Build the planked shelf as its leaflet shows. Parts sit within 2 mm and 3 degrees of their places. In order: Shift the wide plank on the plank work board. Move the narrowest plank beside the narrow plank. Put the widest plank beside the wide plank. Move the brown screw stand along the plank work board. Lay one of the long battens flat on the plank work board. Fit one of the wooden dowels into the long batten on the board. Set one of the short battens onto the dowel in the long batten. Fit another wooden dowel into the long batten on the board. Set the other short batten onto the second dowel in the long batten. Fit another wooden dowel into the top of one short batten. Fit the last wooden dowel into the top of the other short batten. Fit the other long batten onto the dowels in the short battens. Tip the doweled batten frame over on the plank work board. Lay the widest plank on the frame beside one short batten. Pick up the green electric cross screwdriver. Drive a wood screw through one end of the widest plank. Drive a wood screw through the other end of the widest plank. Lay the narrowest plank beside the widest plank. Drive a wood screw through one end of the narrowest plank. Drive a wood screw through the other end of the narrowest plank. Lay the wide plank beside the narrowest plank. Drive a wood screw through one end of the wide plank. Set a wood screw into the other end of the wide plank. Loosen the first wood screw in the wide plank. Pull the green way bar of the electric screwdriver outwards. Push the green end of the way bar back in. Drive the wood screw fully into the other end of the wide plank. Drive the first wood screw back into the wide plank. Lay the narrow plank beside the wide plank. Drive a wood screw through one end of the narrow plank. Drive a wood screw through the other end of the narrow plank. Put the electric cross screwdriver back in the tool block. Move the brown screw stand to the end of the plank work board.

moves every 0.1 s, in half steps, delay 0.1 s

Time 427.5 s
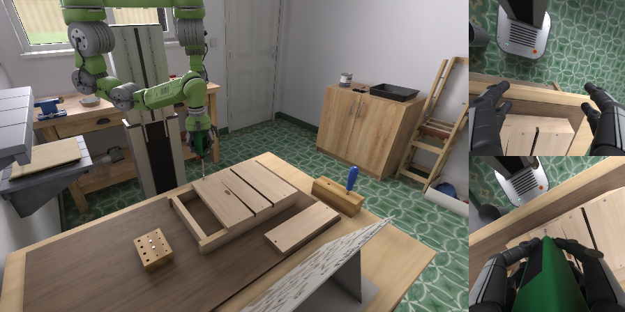C532 R468617457503600500599497517019t520484644i518518646m482516645r482483645e394571482 L464636510511599511566484573119t519568647i518433647m482433646r482568646e450579580

hold
hold
hold
hold
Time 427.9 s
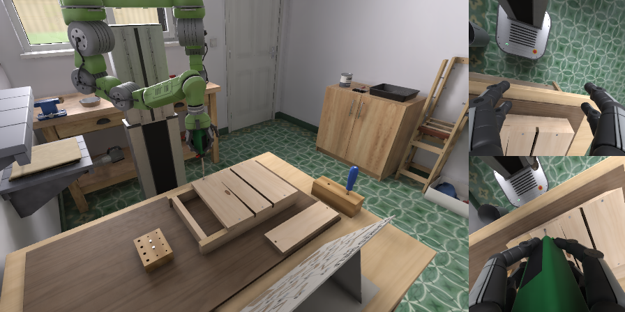C532 R467616457504600500599496517019t520484644i518518646m482516645r482483645e394571482 L464636510511599511566484573119t519568647i518433647m482433646r482568646e450579580

R498498497
R496500498
hold
hold
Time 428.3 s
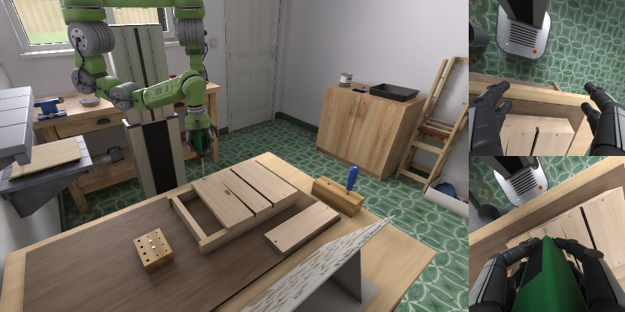C532 R467616456504600500599496517019t520484644i518518646m482516645r482483645e394571482 L464636510511599511566484573119t519568647i518433647m482433646r482568646e450579580

R498496501
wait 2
R498494501
R498492501
hold
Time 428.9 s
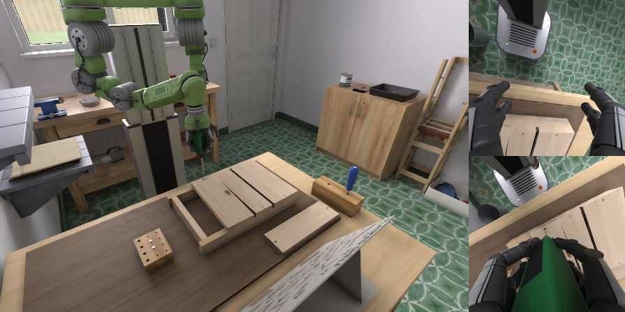C532 R467616456504600500599496517019t520484644i518518646m482516645r482483645e394571482 L464636510511599511566484573119t519568647i518433647m482433646r482568646e450579580

hold
hold
R497502502
R497508502
R497512502
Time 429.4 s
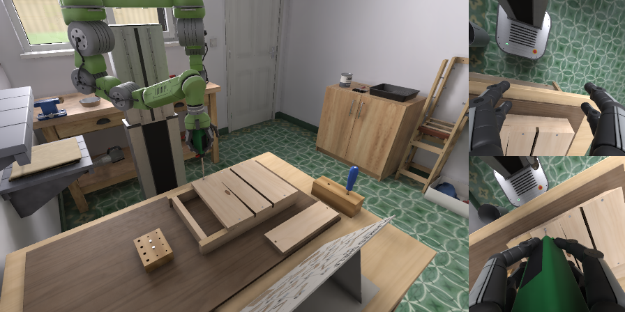C532 R467616457504600500599496517019t520484644i518518646m482516645r482483645e394571482 L464636510511599511566484573119t519568647i518433647m482433646r482568646e450579580

R498510501
R498506501
hold
hold
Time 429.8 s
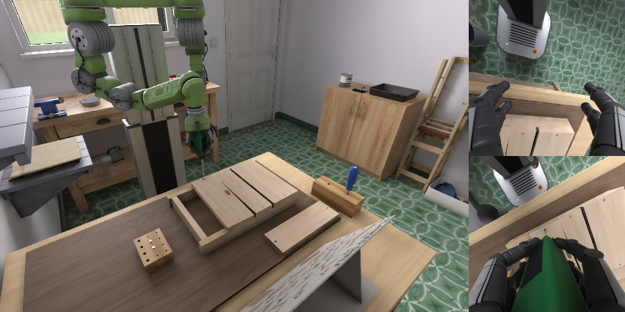C532 R467618457504600500599496517019t520484644i518518646m482516645r482483645e394572482 L464636510511599511566484573119t519568647i518433647m482433646r482568646e450579580

hold
hold
hold
hold
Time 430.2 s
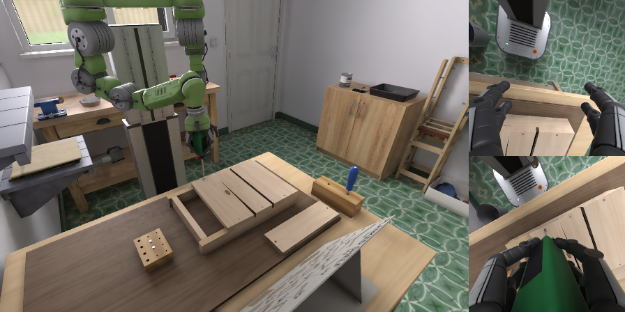C532 R467618457504600500599496517019t520484644i518518646m482516645r482483645e394572482 L464636510511599511566484573119t519568647i518433647m482433646r482568646e450579580

hold
R498504504
R500508504
R500508504
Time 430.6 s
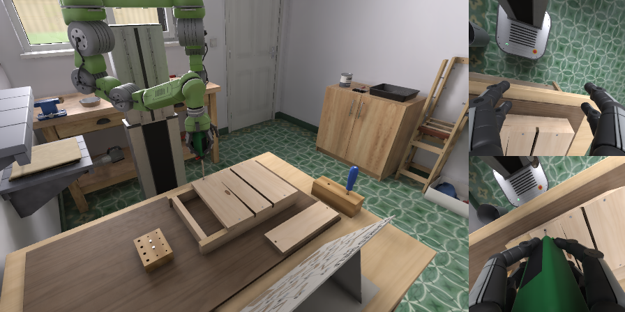C532 R467618457504600500599496517019t520484644i518518646m482516645r482483645e394572482 L464636510511599511566484573119t519568647i518433647m482433646r482568646e450579580

hold
hold
hold
hold
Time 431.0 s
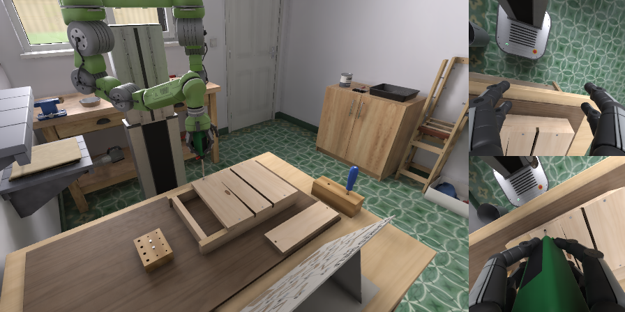C532 R467618457504600499598497517019t520484644i518518646m482516645r482483645e394572482 L464636511511599511566484573119t519568647i518433647m482433646r482568646e450579580

hold
R498510501
R498516501
R498518501
